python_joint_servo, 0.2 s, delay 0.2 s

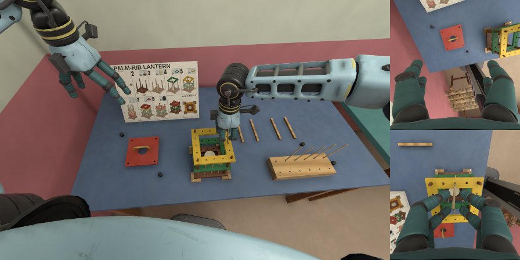R joints 103 19 -112 99 -80 74 61, 427 -39 252, -3 -6 -100, -97 -25 4, 16, tips 19 -16 131, 19 16 131, -19 16 131, -19 -16 131. L joints 103 76 -79 119 -75 109 -44, 382 311 434, 0 0 -100, 0 -100 0, 112, tips 19 66 131, 19 -66 131, -19 -66 131, -19 66 131. Torso joints 813. Base. Camera 123 13 720, 54 9 -84, 17 -98 0
right.servo_j([1.792, 0.326, -1.961, 1.722, -1.390, 1.295, 1.064])
right.gripper.move(0.016)
right.move_thumb(0.019, -0.016, 0.131)
right.move_index(0.019, 0.016, 0.131)
right.move_middle(-0.019, 0.016, 0.131)
right.move_ring(-0.019, -0.016, 0.131)
left.servo_j([1.799, 1.322, -1.371, 2.071, -1.309, 1.909, -0.771])
left.gripper.move(0.112)
left.move_thumb(0.019, 0.066, 0.131)
left.move_index(0.019, -0.066, 0.131)
left.move_middle(-0.019, -0.066, 0.131)
left.move_ring(-0.019, 0.066, 0.131)
torso.move(0.813)
base.move(0.000, 0.000, 0.000)

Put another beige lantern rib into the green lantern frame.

right.servo_j([1.875, 0.211, -1.891, 1.612, -1.280, 1.482, 1.057])
right.move_middle(-0.019, 0.017, 0.131)
left.servo_j([1.799, 1.321, -1.371, 2.071, -1.308, 1.909, -0.770])
